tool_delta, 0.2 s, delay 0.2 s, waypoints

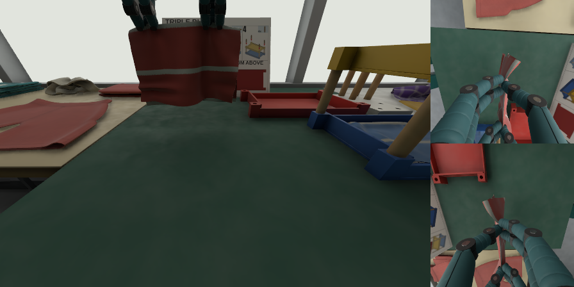R -4 -53 306, -1 100 3, 2 3 -100, 0, tips 0 -8 147, 12 2 147, -12 4 148. L -112 -51 306, 0 100 2, 0 -2 100, 0, tips 0 7 147, 12 -6 148, -12 -4 147. Base. Head 0 32. Camera 146, 0 53 85, 100 0 0

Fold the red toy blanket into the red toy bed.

R529480497497500500500t500510496i500492496m500491495 L472520497502500500501t500489495i500510496m500507497 B500500500
